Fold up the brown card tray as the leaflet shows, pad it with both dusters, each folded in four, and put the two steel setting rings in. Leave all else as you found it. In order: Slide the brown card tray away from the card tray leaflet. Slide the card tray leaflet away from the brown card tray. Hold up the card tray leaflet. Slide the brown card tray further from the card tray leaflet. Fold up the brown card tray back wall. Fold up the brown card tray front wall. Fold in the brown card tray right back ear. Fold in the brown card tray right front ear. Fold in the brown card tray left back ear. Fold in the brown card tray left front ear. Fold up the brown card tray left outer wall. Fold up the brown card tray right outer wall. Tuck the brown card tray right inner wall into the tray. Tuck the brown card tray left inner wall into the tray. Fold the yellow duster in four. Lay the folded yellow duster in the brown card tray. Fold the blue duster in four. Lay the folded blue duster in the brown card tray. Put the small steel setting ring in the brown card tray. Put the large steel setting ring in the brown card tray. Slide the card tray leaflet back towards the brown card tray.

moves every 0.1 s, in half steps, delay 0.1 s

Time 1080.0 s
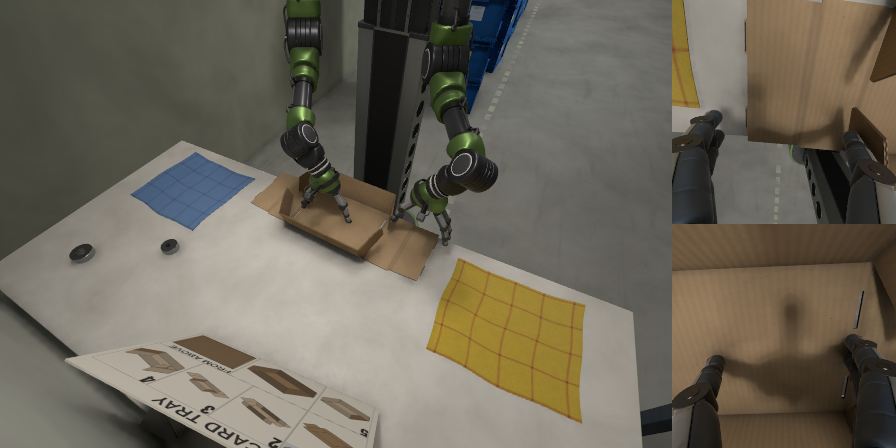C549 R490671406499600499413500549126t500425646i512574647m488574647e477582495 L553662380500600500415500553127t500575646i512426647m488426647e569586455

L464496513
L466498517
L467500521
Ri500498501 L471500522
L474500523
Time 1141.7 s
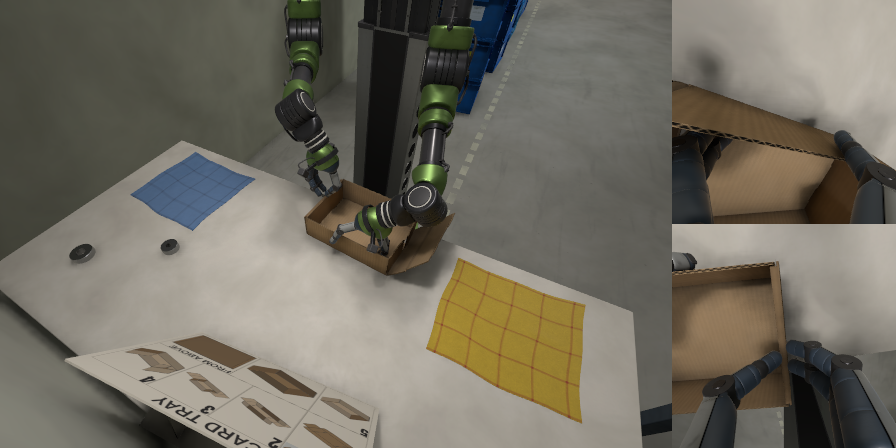C549 R489651405500600501417500556003t500490644i512510646m488510646e477583500 L511665366468595507408467521112t500565645i512436646m488436646e563582434

R498504501t500502502i500497501m500497501
R498508501t500501502i500498501m500498501 Lm500508503
R500508500t500504500i500496500m500496500
R500512500t500506497i500496498m500496498
R500514500t500514493i500489495m500489495
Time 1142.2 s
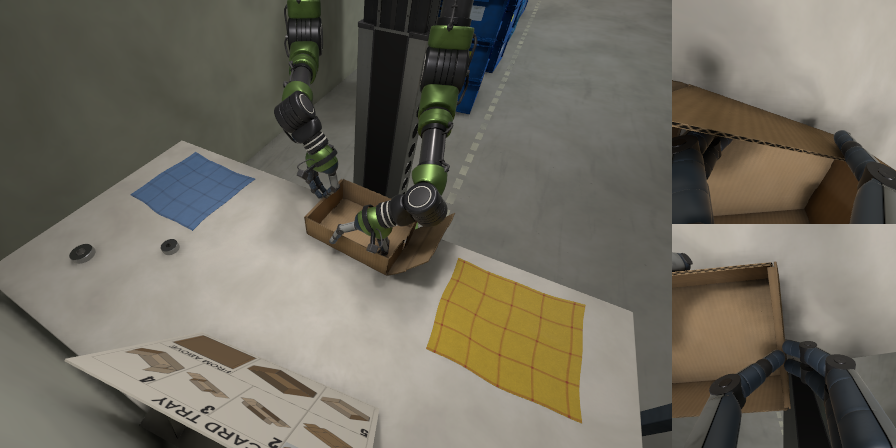C549 R489652405500600501417500556000t500494645i512506646m488506646e477583500 L511665366468595507408467521112t500565645i512436647m488436647e563582434

R500514500t500521488i500484492m500484492
R499514503t500521487i500484492m500484492
Rt500518490i500487494m500487494 Lt500499501
Rt500514493i500490496m500490496
Rt500510495i500493497m500493497 Lm500508502
Rt500506498i500496499m500496499 Lt500499500
Rt500502499i500499500m500499500
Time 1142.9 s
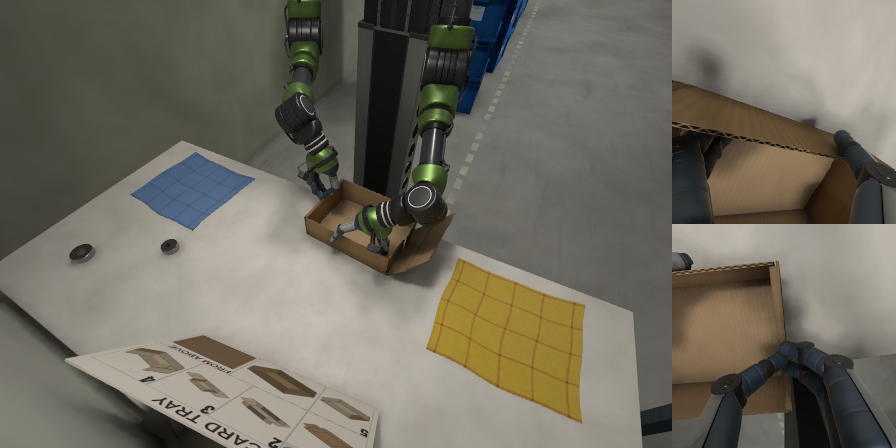C549 R489653405500600500417500556000t500495643i512504645m488504645e477583500 L511665366468594507408467521112t500565646i512436647m488436647e563582434

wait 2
R499506503t500502500 L497514509502498508500
R499496503t500498501i500503501m500503501 L496508508502496506500
R501492502t500492502i500508502m500508502 L496500508501494504500
R501488502 L495490506501494504500
R503490501t500490501i500509501m500509501 L497472505501494504500i500499500
Rt500496500i500504500m500504500 L499454503499494504500t500501500m500498499
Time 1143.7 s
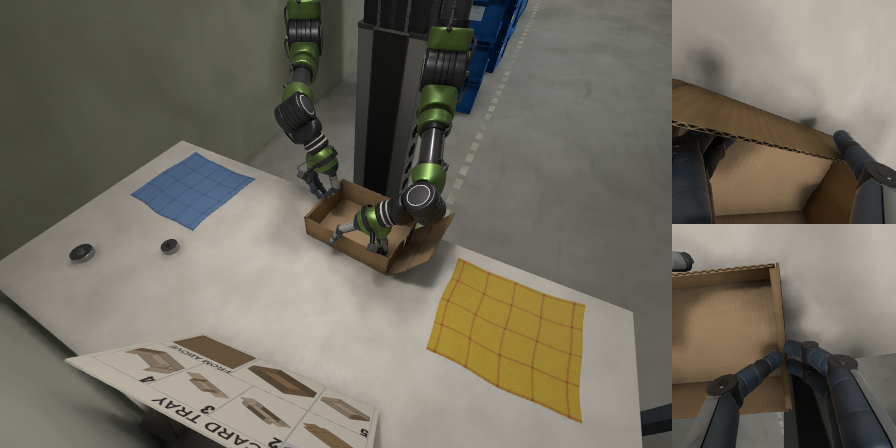C549 R489652405500600501417500556005t500488645i512511647m488511647e477584500 L510665366468595506407467518109t500564646i512435646m488443648e564583437

R503498503t500493500i500507500m500507500 L501438502501494502500i500501500m500494498
R503502501 L501432502500494500500i500502500m500494498
R500508500 L503430501494502495500m500496499
R498516501 L503430503490510488500m500499500
R499526503 L506428505486516483500t500499500m500499500
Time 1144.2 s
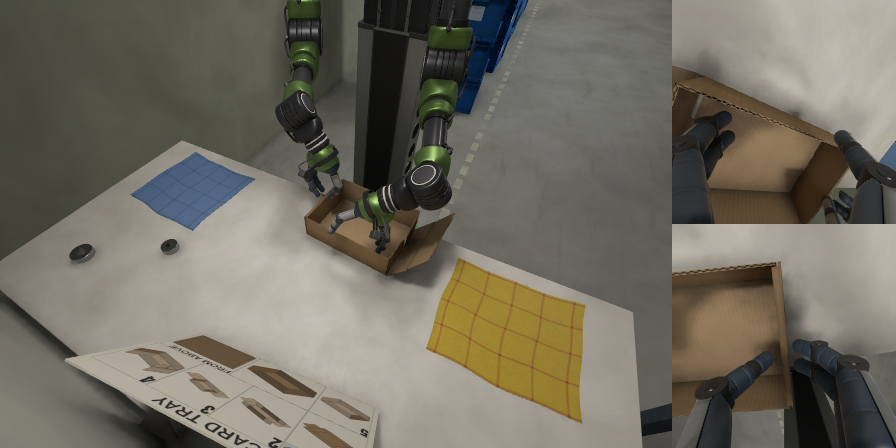C549 R490652405500600501417499556021t500480645i512518647m488518647e478583500 L510651366469595504407468517112t500565646i512436647m488438647e565584443

R499532503 L508426506484518482500
R501530502 L511426507484518482500
R501524502i500499500m500499500 L513428508484518482500i500501500
R501516504t500505499i500496499m500495499 L515434508486518481500t500497501i500504501m500503501
Rt500503500i500496500m500496500 L516442505486518481500t500501500i500501500m500499500
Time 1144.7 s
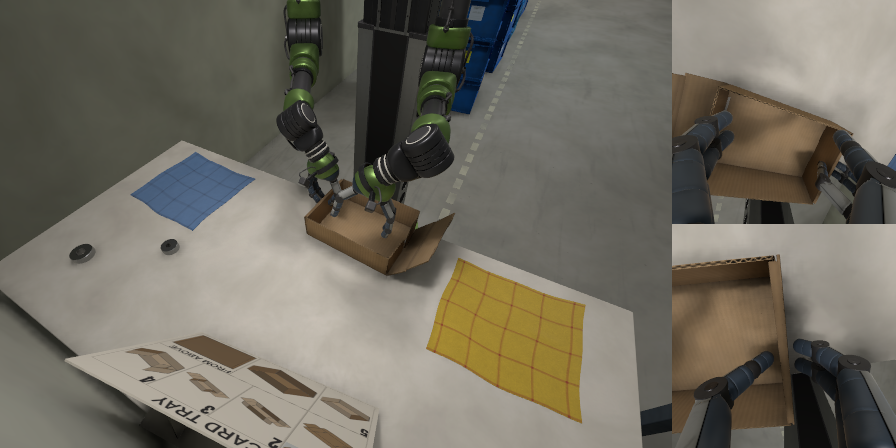C549 R490658405500600501417499556021t500480645i512518647m488518647e478583499 L513636367482598496407484532110t500564646i512437647m488437647e565585446

Rt500505500i500496500m500496500 L513456502486518481500t500497500i500503500m500502500
Rt500505498i500495498m500495498 L513470500484518484500t500499499i500501499
Rt500502500i500497500m500497500 L517482493491516492500t500495501i500504501m500504501
Rt500502499i500498499m500498499 L521492487496512501500t500499500i500501500m500502500
Rt500509496i500493497m500492497 L528498474502510506500t500495500i500504500m500503500
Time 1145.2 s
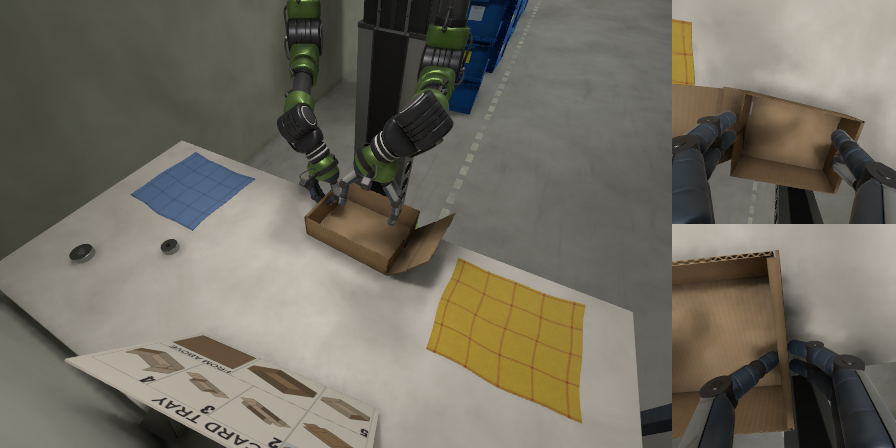C549 R490659405500600501417500556009t500486645i512512646m488512646e478583499 L517628366491599488411498545103t500560646i512441647m488440647e565585446

R499498503t500518491i500486494m500486494 L534502468503508510500t500499499i500501499m500500499
R488498502t500521489i500483493m500483493 L538504461503508510500t500497500i500503500m500502500
R478498503m500484493 L541504458503510510500t500490501i500509501m500508501
R466500505 L541504458502510508500t500499500i500502500m500501500
R460500506 L539504458502510508500t500496500i500504500m500503500
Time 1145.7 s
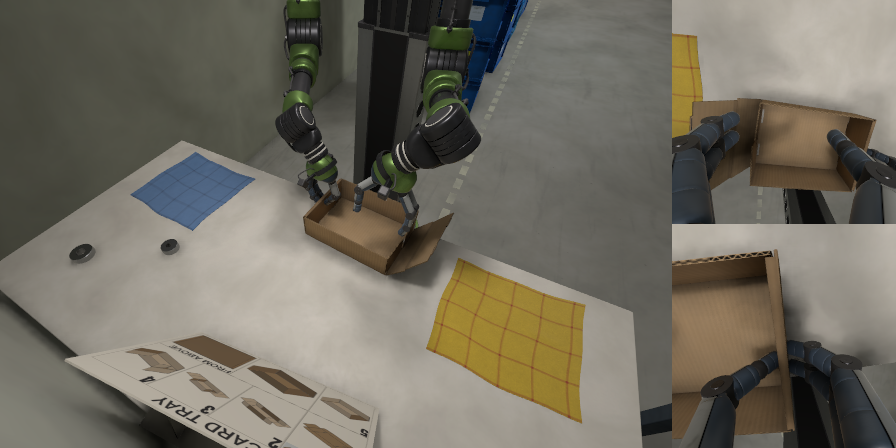C549 R487659405500600501417499556004t500489643i512510645m488510645e477583499 L524629358484598491415491551089t500553647i512448647m488446648e565583438

R452500507i500485493 L536504461502508508500t500503499i500497499m500499499
R450498507 L533504464503508510500t500501499i500499499m500501499
R444498507 L526506475503508510500i500499500
R442498508 L518506484502508508500i500501500m500499500
R440498509 L510508491504506507500t500499500m500501500
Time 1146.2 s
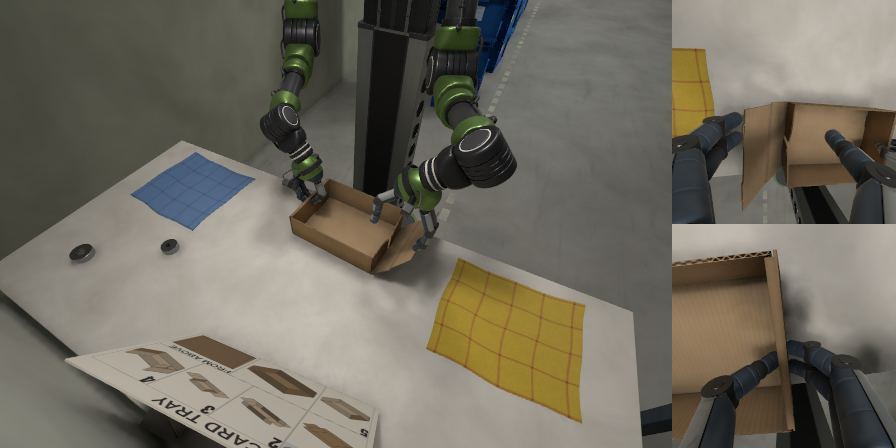C549 R477659406500600501417500556004t500489643i512510645m488510645e474583499 L531630350476597495419483556091t500554645i512447646m488446647e567581429

R438498509 L503510497506504506500m500501500
R436498510 L501514502509502508500t500495500i500503500m500504500
R435498508 L501518502511502507500t500498500i500502500m500503500
R437498507 L501522502511502507500t500495500i500504500m500504500
R439498507 L500526500508502506500t500499500i500501500m500501500
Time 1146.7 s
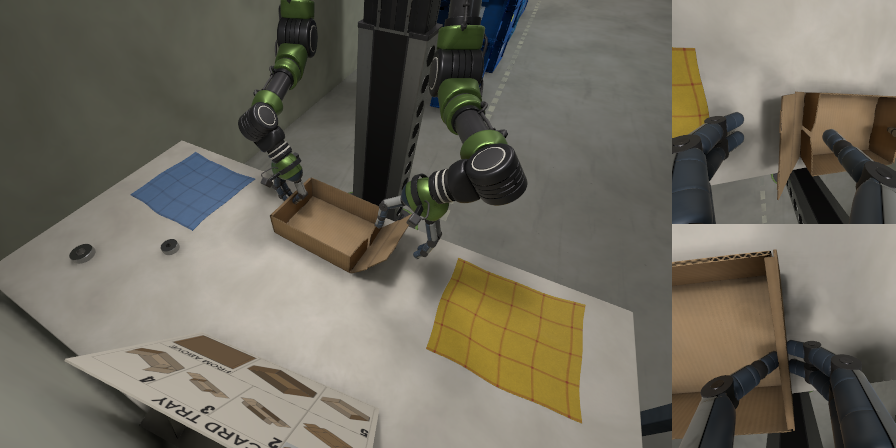C549 R464659407500600501417500556004t500489643i512510645m488510645e472583498 L532633350471596500422476557086t500551645i512449646m488449647e567580426

R444498507 L501530502508502506500
R445498507 L501532502509502508500i500501500m500501500
R450500507 L501534502509502508500
R452500507 L501536502509502508500t500499500
R458498505 L501540502510502505500m500501500
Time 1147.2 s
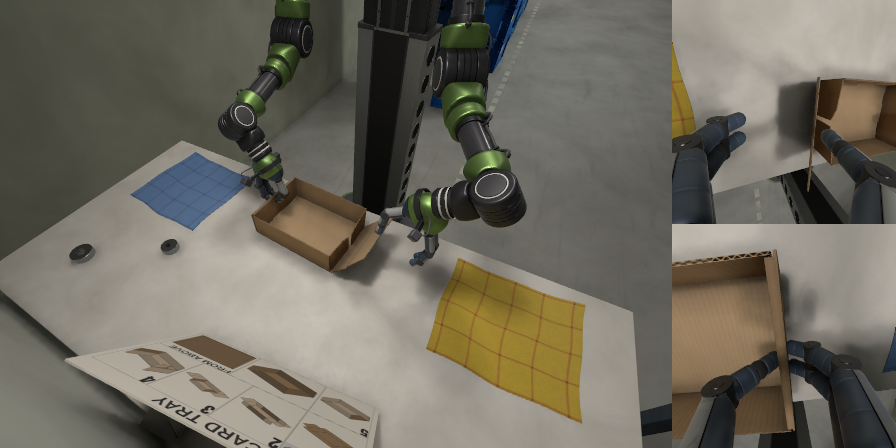C549 R451659408500600501417500556004t500489643i512510645m488510645e467581495 L532641349466594508424467557083t500550645i512451646m488451647e568577419

R464498505 L501538502510502505500m500501500
L499526503
R489498504
R497498503
hold
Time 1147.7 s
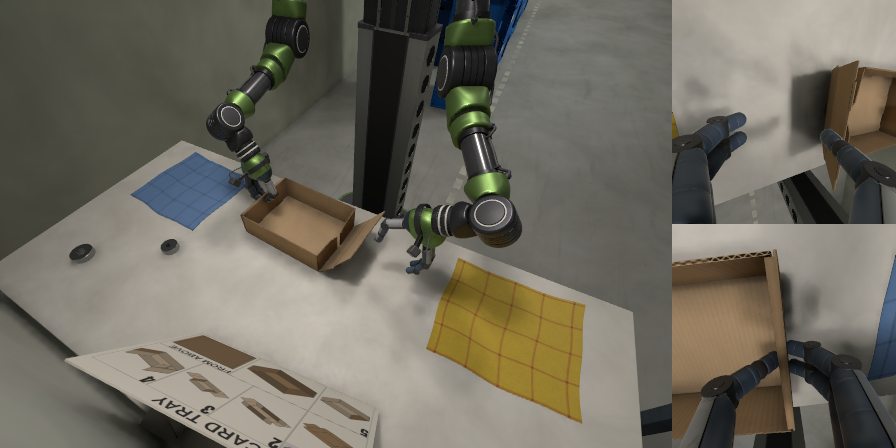C549 R445659408500600501417500556004t500489643i512510645m488510645e465581494 L532647349463592514426462555081t500549645i512451646m488451647e568574414

hold
hold
hold
hold
R501496502
L501498504
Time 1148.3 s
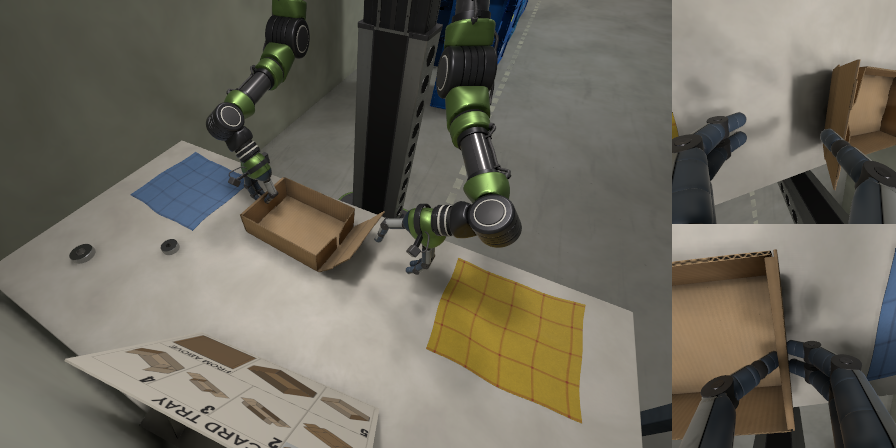C549 R445659408500600501417499556004t500489643i512510645m488510645e465581494 L532647349463592513426462556081t500549645i512451646m488451647e568574414

hold
R499498504
hold
hold
R501500502 L487508511503500501500t500498500i500502500m500502500
L476518518505500503500t500492500i500506500m500506500
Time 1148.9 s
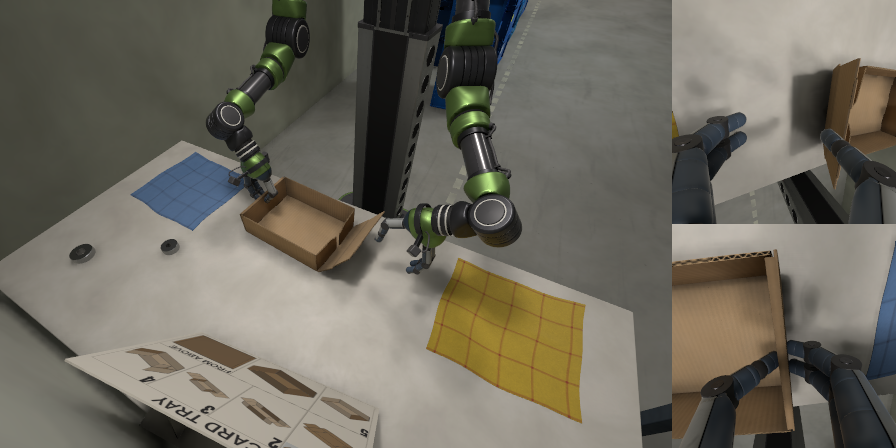C549 R445659408500600501417499556004t500489643i512510645m488510645e465581494 L532647350463592514426462555081t500549645i512452646m488452647e568574414

R501502502 L466524525506500505500t500497500i500502500m500502500
R499502503 L466520525506500505500t500490500i500508500m500508500
R499502503 L466514525508500504500t500501500i500502500m500502500
R499502503t500519491 L467508527508502504500t500501500i500502500m500502500
L467502527508500504500t500502500
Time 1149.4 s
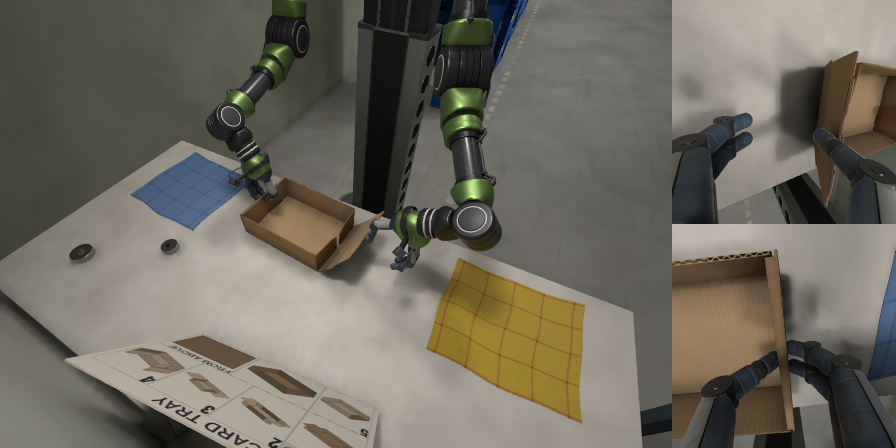C549 R445659408500600501417499556004t500489643i512510645m488510645e465581494 L524652355460590519427457553069t500543645i512458646m488458647e566574414

L467498527506500505500t500499500i500501500
L466492525506500505500t500495500i500503500m500503500
L467490523505500503500t500491499i500506500m500506500
L468488525507500502500t500486498i500511499m500511499
L466490525507500502500t500501500i500501500m500501500
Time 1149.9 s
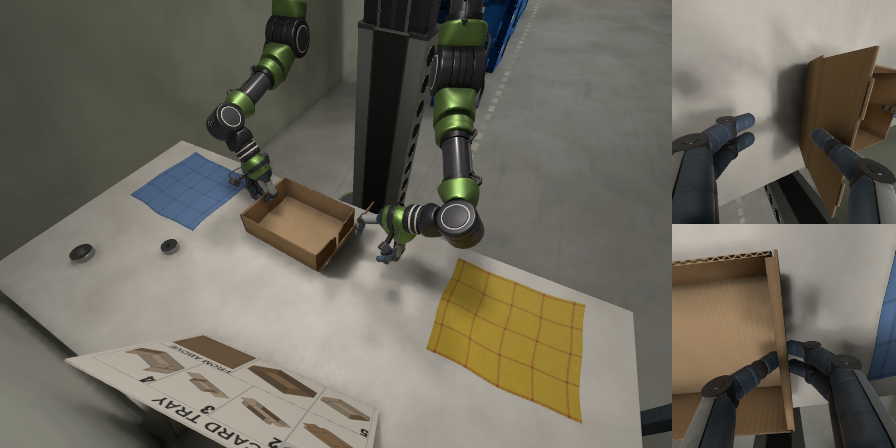C549 R445659408500600501417500556004t500489643i512510645m488510645e465581494 L517651360458588523429452551054t500534645i512464646m488463646e564575417

L467490527507500502500
L465490528506500505500i500497500m500497500
L463490529506500505500i500499500
L463492529506500505500t500500501
L465494528507500502500t500496500i500503500m500503500
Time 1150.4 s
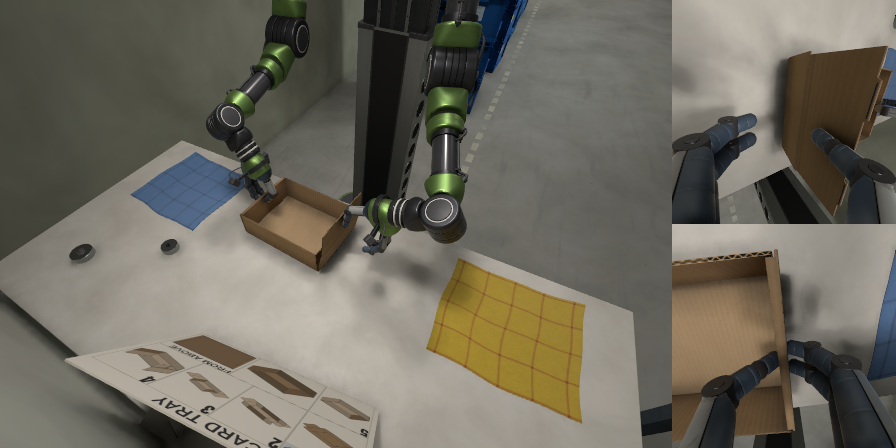C549 R445659408500600501417500556004t500489643i512510645m488510645e465581494 L510649365456586527430449549060t500539645i512462646m488462646e562577419

L466496525507502502500t500492499i500506500m500506500
Rt500518491i500484493m500484492 L468498525505500503500t500488498i500509499m500510499
L470502524503500503500t500502500i500500501m500500501
L471504522t500507501
L473508521501500504500i500497501m500496501
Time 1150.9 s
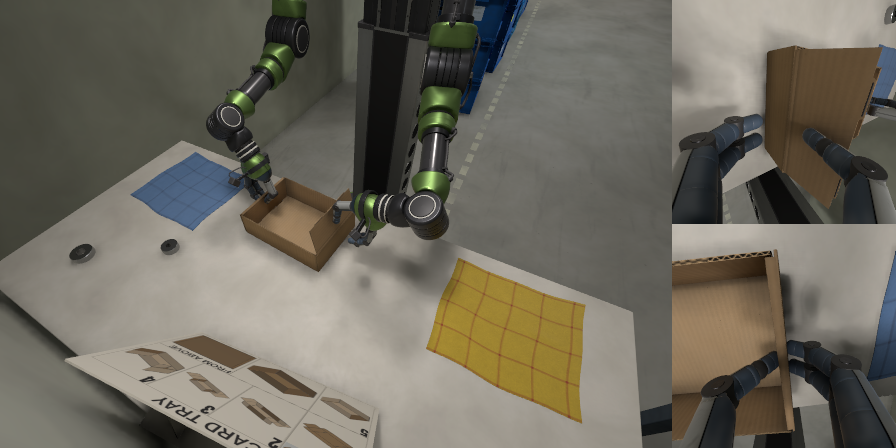C549 R445659408500600501417499556004t500489643i512510645m488510645e465581494 L502649370455584530431445547048t500532645i512467647m488467647e560578422

L475510520503500503500t500507502i500499500m500499500
L477512520503500503500t500506501
L478512517t500506501
L480514517497500499500t500504501i500501500m500501500
L483512514
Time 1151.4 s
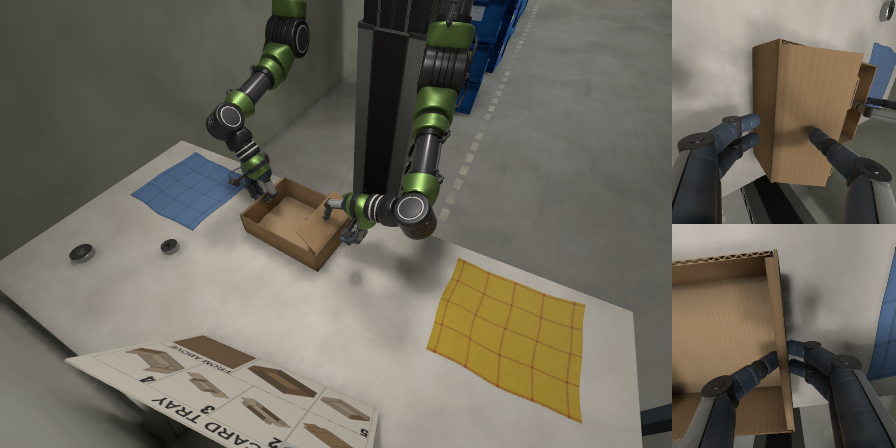C549 R445659408500600501417499556004t500489643i512510645m488510645e465581494 L497651373453582531432443547054t500537646i512466647m488466647e558578422

L485512513497500497500t500501500
L487512512497500497500t500495499i500504499m500504499
L488514510496500495500t500490498i500507499m500507499
L492512509493500492500t500483496i500512497m500512497
L495512506491500486500t500484496i500511498m500512498
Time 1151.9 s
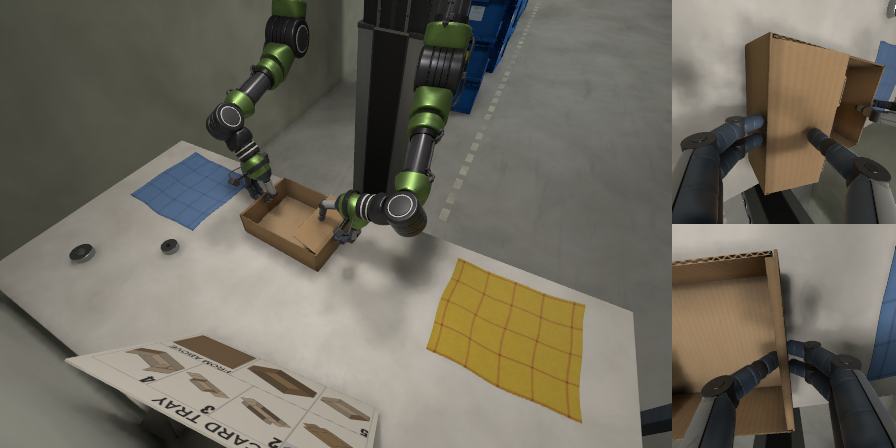C549 R445659408500600501417499556004t500489643i512510645m488510645e465581494 L495654375456585529430447548041t500529644i512471646m488471646e557578424

L495512506488500481500t500493499i500506499m500506499
L494512506487500479500t500501501i500502500m500502500
L494514508485500480500t500504502i500500501m500500501
L492516509486500481500t500506502i500498501m500498501
L494516508486500481500t500506502i500497501m500497501
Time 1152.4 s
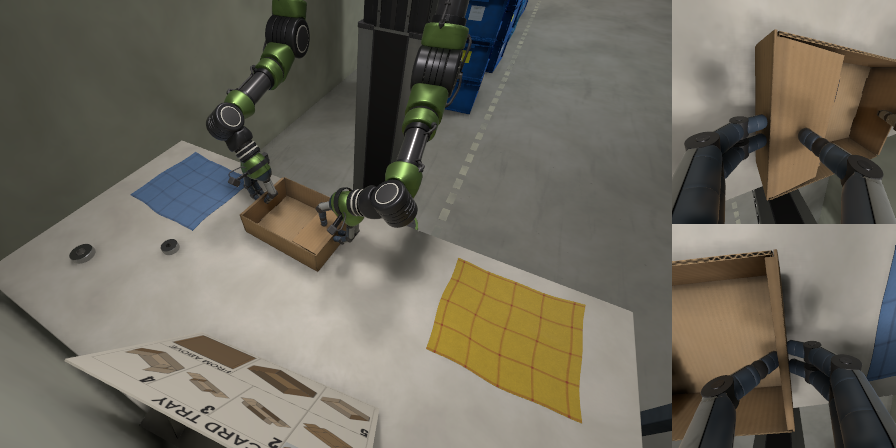C549 R445659408500600501417499556004t500489643i512510645m488510645e465581494 L494656375467592522424461552035t500525644i512473646m488474646e557579428

L494514506488500483500
L495512506492500488500t500503501
Lt500503501
hold
hold
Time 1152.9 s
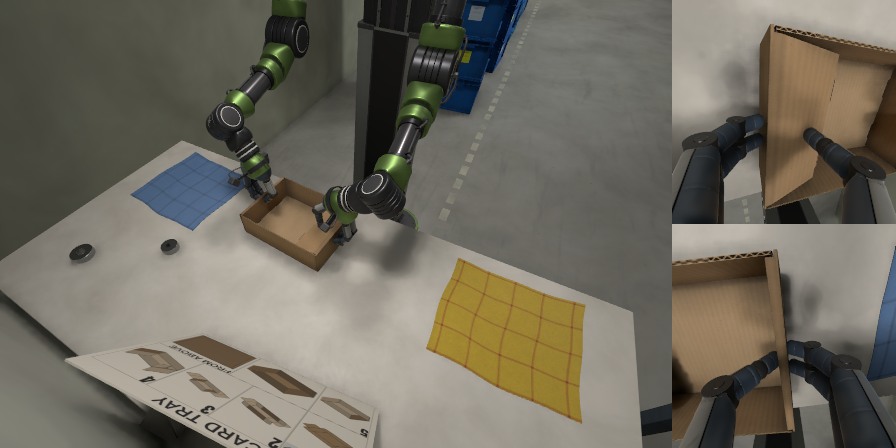C549 R445659408500600501417499556004t500489643i512510645m488510645e465581494 L494658376476596516421471554044t500531646i512470646m488470647e556580431

L499506503496500495500t500499500
L499510503493500492500t500493498i500504499m500504499
L497514505492500488500
L497516505492500488500m500505499
L497518505492500488500i500504500
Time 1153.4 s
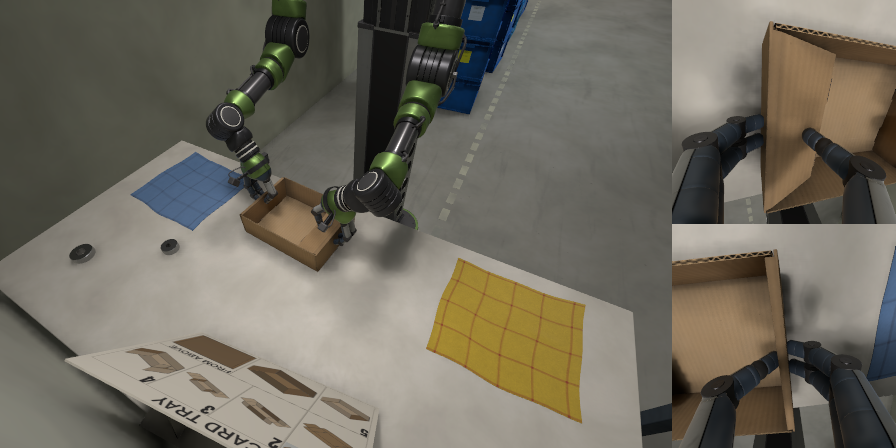C549 R445659408500600501417499556004t500489643i512510645m488510645e465581494 L493660376482598512419478555040t500528644i512471646m488471646e555581432

L497520505493500490500t500497500
L497522503493500490500
L497522505493500492500
L499522504493500492500
L499522504493500492500i500506499m500505499
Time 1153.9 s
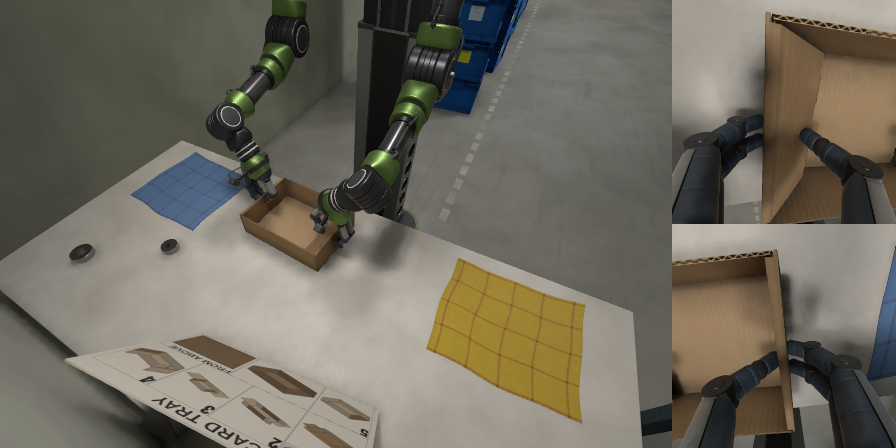C549 R445659408500600501417499556004t500489643i512510645m488510645e465581494 L493664376489599507418487556037t500526644i512471646m488472646e554581433

L499522504495500491500
L499520503495500491500t500496499i500508498m500507499
L499518503496500493500t500495499i500508499m500508499
L501518502t500494499i500508499m500508499
L501518502497500497500i500509499m500508499
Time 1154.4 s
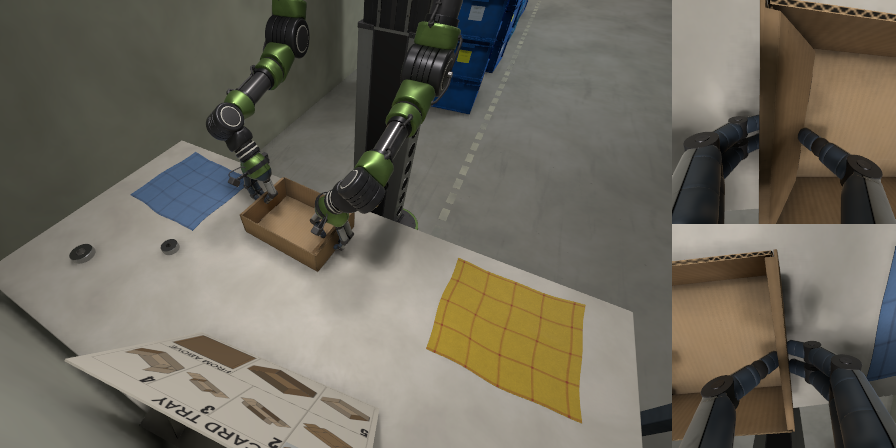C549 R445659408500600501417499556004t500489643i512510645m488510645e465581494 L493667376495600503418494556032t500522644i512473646m488474646e553580433

L501516502t500496499i500509498m500509498
L501510502500500500500t500494499i500511498m500511498
L503506501503500503500t500494499i500511498m500511498
Ri500483492 L503504501504500505500t500494499i500512498m500511498
L504504501504500507500t500494499m500511498
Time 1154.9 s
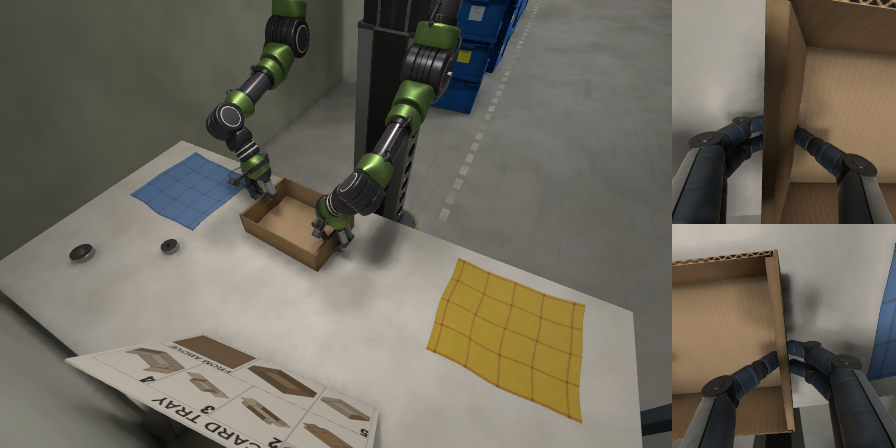C549 R445659408500600501417499556004t500489643i512510645m488510645e465581494 L494669375494600503418494556024t500519643i512478645m488478645e553580432

L504504501505500509500t500493498i500511497
L504504501507500510500t500491497
L506504500510500512500t500490496
L506504498510500512500t500489496i500510497m500510497
L508504498508500512500t500486495i500513497m500512497
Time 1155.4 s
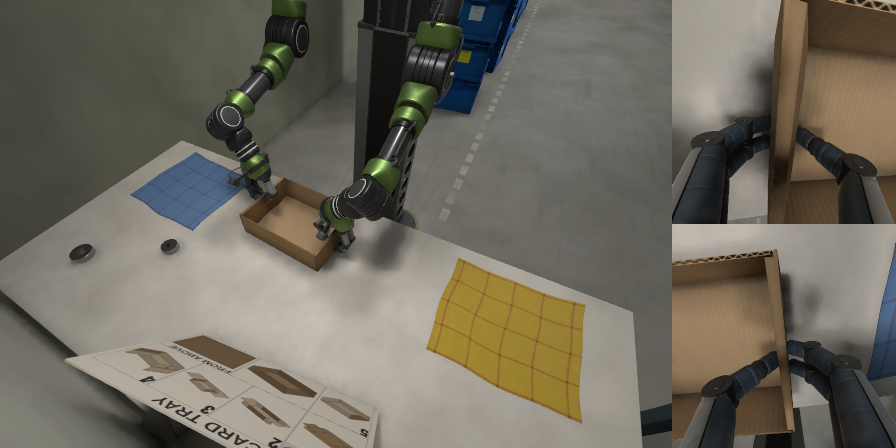C549 R445659408500600501417499556004t500489643i512510645m488510645e465581494 L495669375487599508418485556022t500519644i512481644m488481645e553580429

L508502498508500512500t500485494m500512497
hold
L504502501504500505500t500482493i500511497
hold
L503502501t500480492i500511497m500511497
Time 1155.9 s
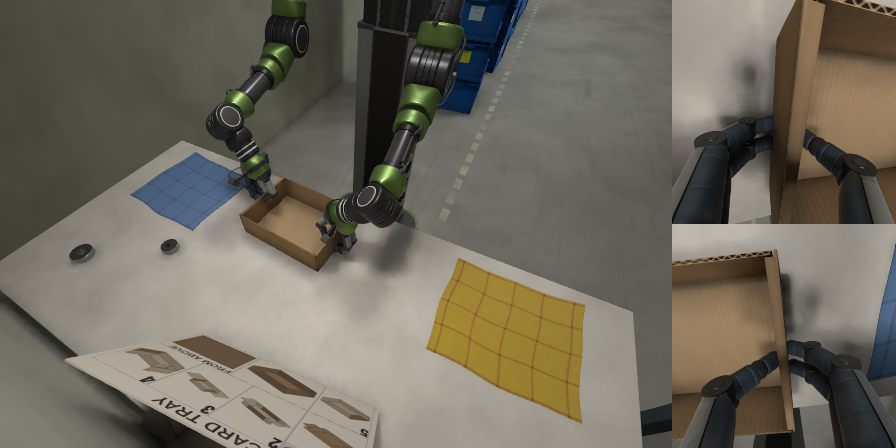C549 R445659408500600501417500556004t500489643i512510645m488510645e465581494 L495669374482598511419479555021t500520644i512483644m488483644e554579428

Lt500478491i500513496m500513496
hold
hold
hold
L503504501498500494500
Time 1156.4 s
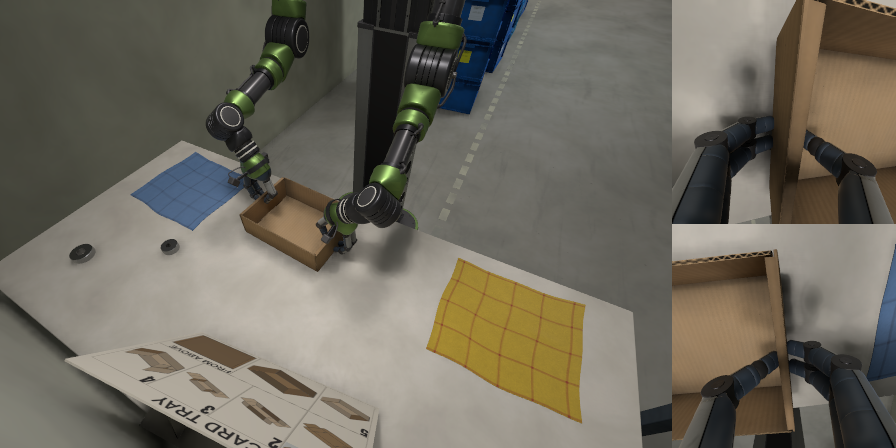C549 R445659408500600501417500556004t500489643i512510645m488510645e465581494 L495669374482598511419479555020t500519644i512483644m488483644e554579428

L501506504494500489500t500479491i500514496m500514496
L499508504489500485500
L497508505489500485500
L499510504488500483500
R503502501 L499510504488500483500
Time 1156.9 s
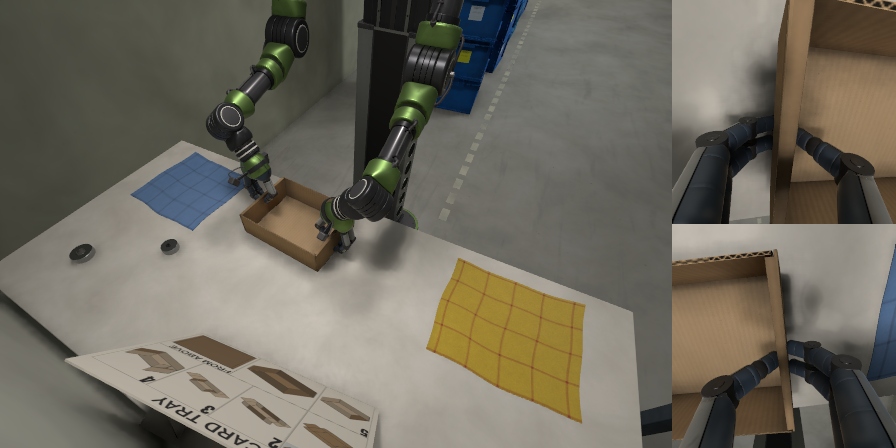C549 R445659408500600500417500556004t500489643i512510645m488510645e465581494 L495669375492600505418491556017t500516643i512483645m488483645e553580430

L499512504488500483500
L499512504488500483500t500483493i500516494m500515494
L501512504488500483500
L501512504488500483500
hold
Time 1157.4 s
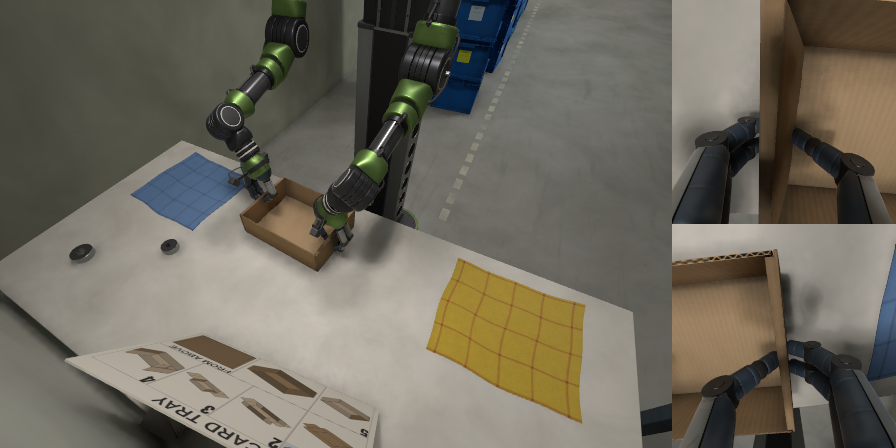C549 R445659408500600500417500556004t500489643i512510645m488510645e465581494 L495670375505600496418506556016t500515642i512482645m488482645e552580433

Lt500486495i500518493m500517493
hold
hold
L504508501
L503508501503500501500
L503506501503500503500
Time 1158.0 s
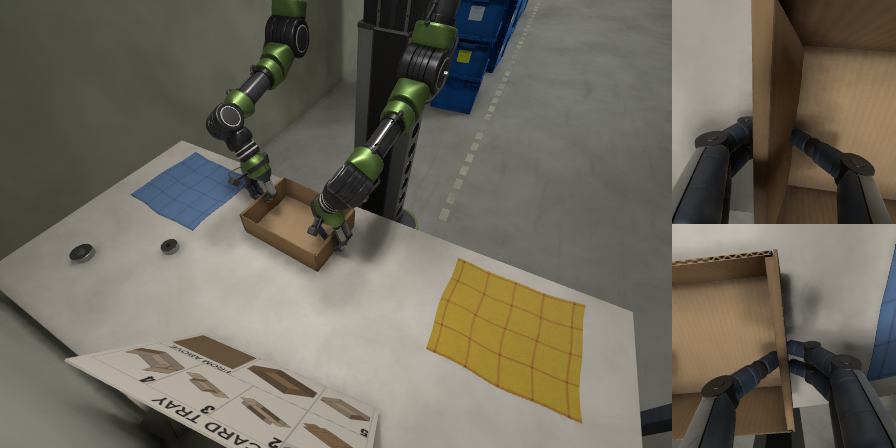C549 R445659408500600500417500556004t500489643i512510645m488510645e465581494 L495670375506600494418508556016t500514641i512481646m488481645e551581434

L503504501503500503500t500489497
L503504501503500503500t500490498i500517493m500516494
L503504501503500503500t500489497m500517493
L503504501504500507500t500487496i500518492m500518493
L503504501507500510500
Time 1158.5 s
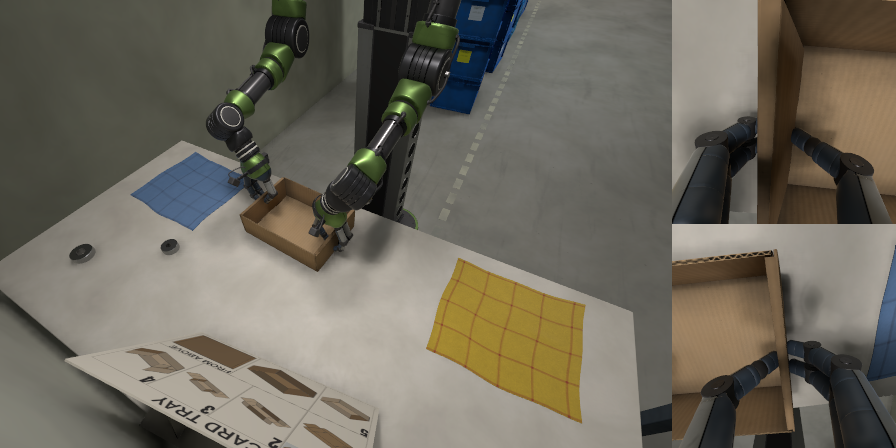C549 R445659408500600501417499556004t500489643i512510645m488510645e465581494 L495669375503600497418504556016t500514642i512481645m488482645e552581433

L504504501511500513500i500519492
Rt500517492i500483491 L504504501511500515500
L504504501511500515500
L504504501511500515500
L504504501511500513500
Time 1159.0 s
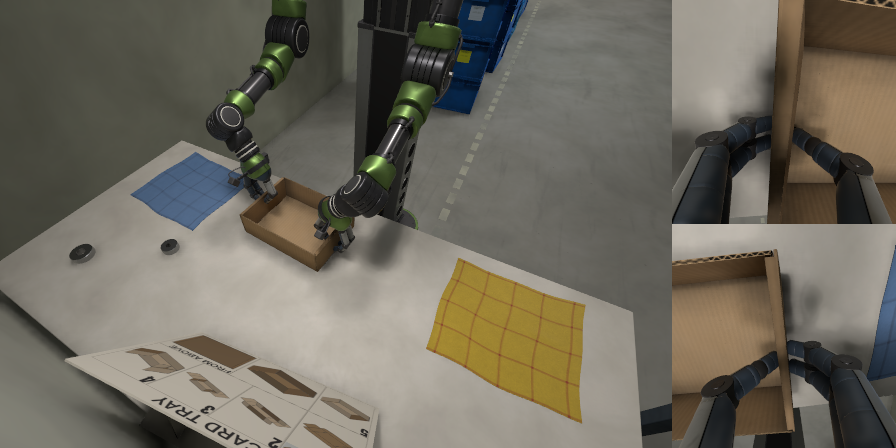C549 R445659408500600501417499556004t500489643i512510645m488510645e465581494 L495669375492600505418491556016t500516643i512483645m488483645e553580431

L504504501511500515500
L504504501511500515500t500484494i500516494
L504502501511500515500
L504502501511500515500
L504502501512500517500t500483493i500514495m500514495
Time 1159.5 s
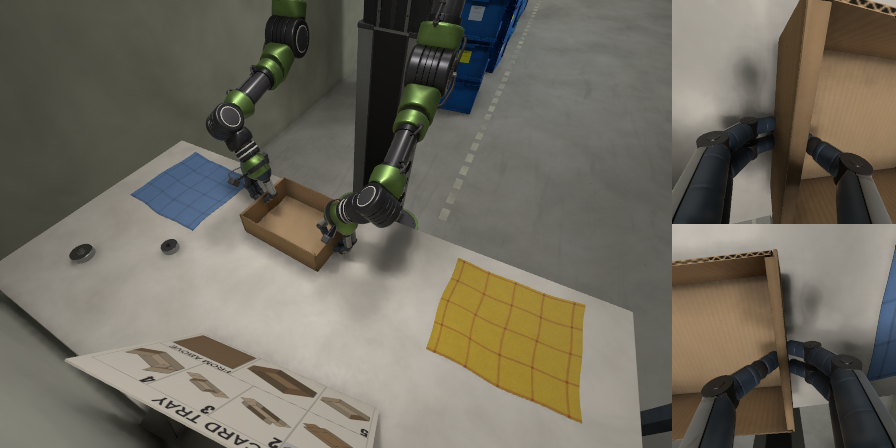C549 R445659408500600501417499556004t500489643i512510645m488510645e465581494 L496669374481597512420478555015t500516644i512485644m488485644e554579427

L504502501512500517500
L503502501512500517500
hold
hold
L499500504
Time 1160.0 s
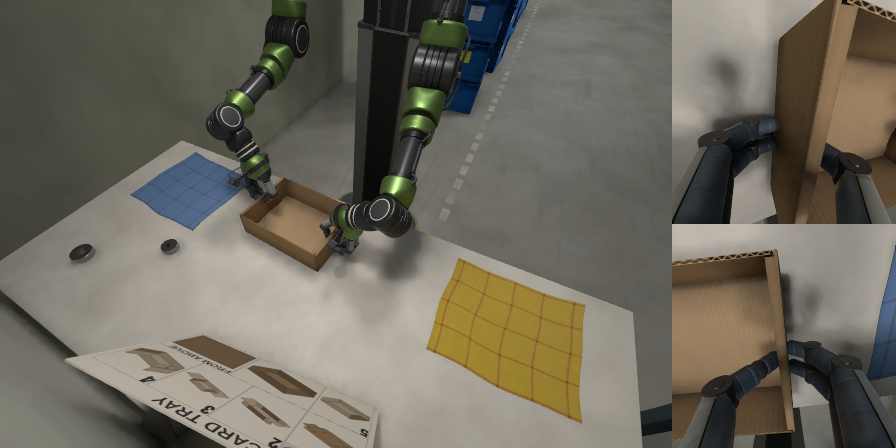C549 R445659408500600501417499556004t500489643i512510645m488510645e465581494 L496670374472594518422467553012t500515644i512487643m488487643e554577422

hold
hold
hold
hold
hold
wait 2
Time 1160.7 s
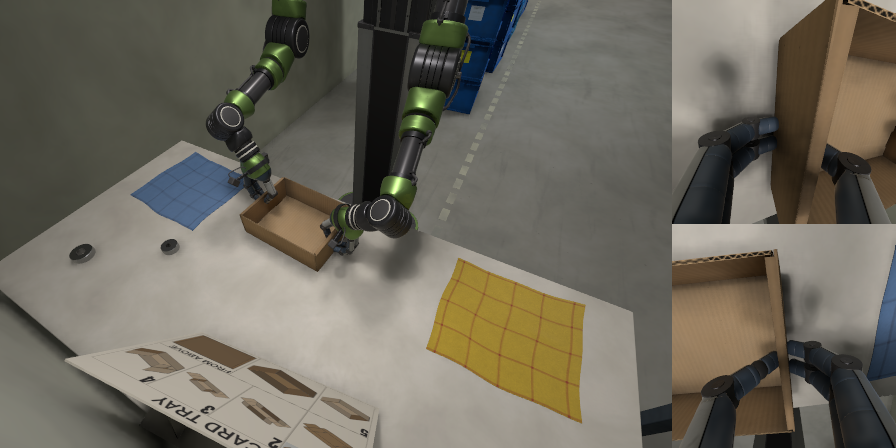C549 R445659408500600501417499556004t500489643i512510645m488510645e465581494 L496670374472594518422467553011t500514644i512487643m488487643e554577422

L501500502
L503500501
L504500501
L504500501t500482492i500513496m500513496
L506498500
L506498498
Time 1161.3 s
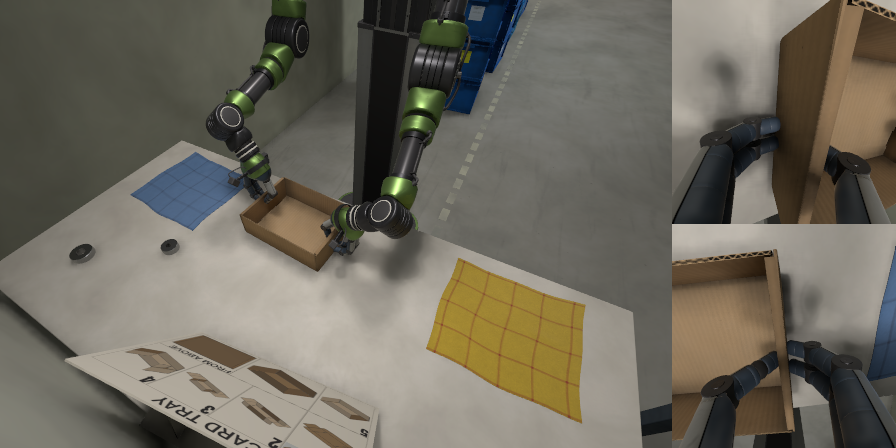C549 R445659408500600501417500556004t500489643i512510645m488510645e465581494 L497670374472594518422466553007t500513643i512489643m488489643e554577422

Lt500482492i500513496m500512496
L502498499
hold
L503498501t500481491m500512495
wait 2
L499500503496500495500
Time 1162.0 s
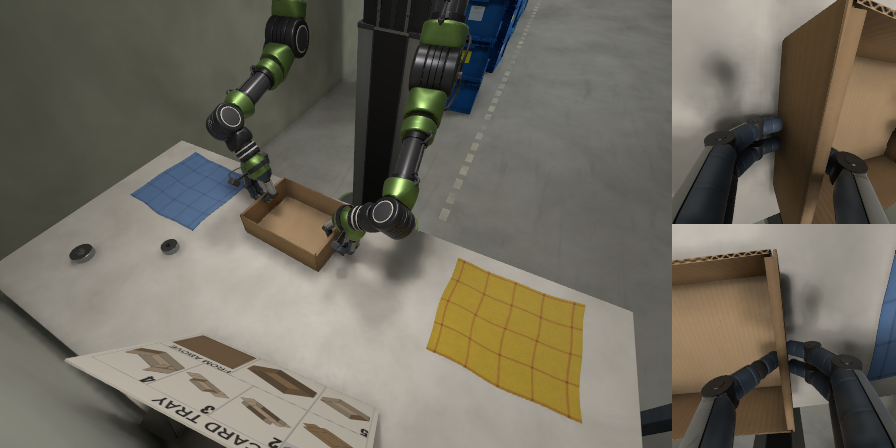C549 R445659408500600501417500556004t500489643i512510645m488510645e465581494 L497670373472594518422466553005t500512644i512490644m488491643e554577421

L497502503491500486500
L497504505488500481500
L495504506485500480500
L495506506485500480500
L495508506485500478500
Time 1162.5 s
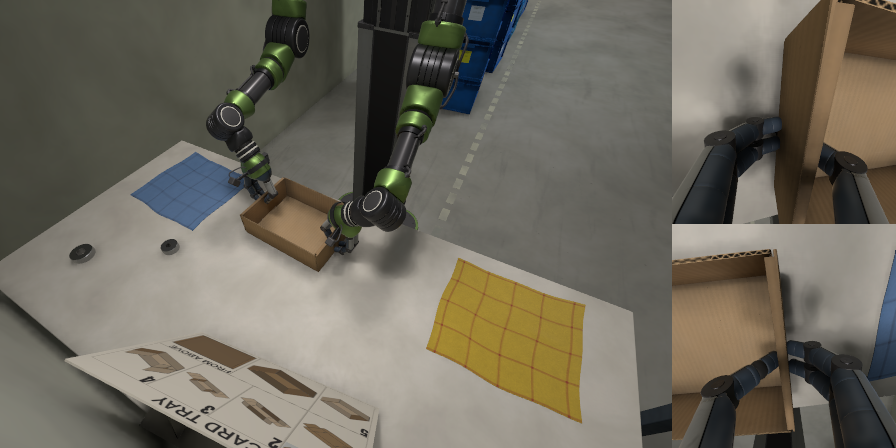C549 R445659408500600500417500556004t500489643i512510645m488510645e465581494 L497670373482598511419479555005t500512643i512490644m488490643e554578426

L497508505485500478500
L497510505485500478500
L497510505485500480500t500483492i500513494
L497510505486500481500
L499510504491500486500
